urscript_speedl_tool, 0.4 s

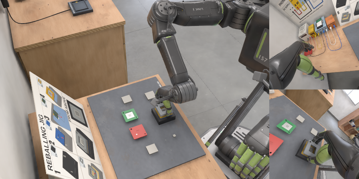R 92 896 715, -1 100 0, -37 0 93, 52, tips 15 14 124, 24 80 125, 6 80 125, -10 43 56, -22 42 51. L 282 674 376, 0 100 0, 78 0 63, 96, tips 15 12 123, 21 -106 124, 4 -106 125, -13 -107 122, -28 -104 102. Camera 960, -2 74 67, 100 3 0

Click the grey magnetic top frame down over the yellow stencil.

speedl(in_tool([0.001, 0.003, 0.019, 0.00, 0.00, 0.00]), a=5) # right
rq_move(157) # right
set_thumb([0.000, 0.000, 0.000]) # right
set_index([0.000, 0.000, 0.000]) # right
set_middle([0.000, 0.000, 0.000]) # right
set_ring([0.000, 0.000, 0.000]) # right
set_little([0.000, 0.000, 0.000]) # right
speedl(in_tool([0.000, 0.000, 0.000, 0.00, 0.00, 0.00]), a=5) # left
rq_move(0) # left
set_thumb([0.000, 0.000, 0.000]) # left
set_index([0.000, 0.000, 0.000]) # left
set_middle([0.000, 0.000, 0.000]) # left
set_ring([0.000, 0.000, 0.000]) # left
set_little([0.000, 0.000, 0.000]) # left
